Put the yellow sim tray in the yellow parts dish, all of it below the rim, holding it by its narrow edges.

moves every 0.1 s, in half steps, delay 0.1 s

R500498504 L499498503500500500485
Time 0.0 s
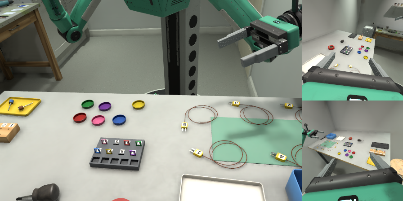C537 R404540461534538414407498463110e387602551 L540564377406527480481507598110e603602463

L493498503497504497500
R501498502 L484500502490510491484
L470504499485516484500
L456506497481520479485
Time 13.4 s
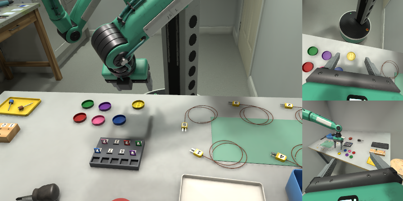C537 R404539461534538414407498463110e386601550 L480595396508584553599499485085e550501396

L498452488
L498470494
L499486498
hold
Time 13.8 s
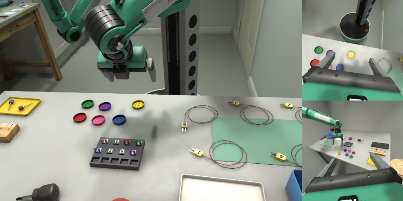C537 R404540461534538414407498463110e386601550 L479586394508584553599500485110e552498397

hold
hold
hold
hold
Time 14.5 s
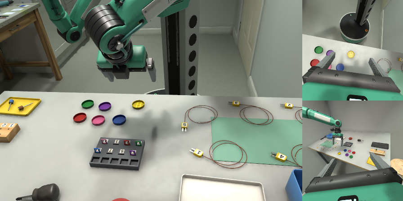C537 R404540461534538414407498463110e386601550 L480586394508584553599500485110e552497397

done
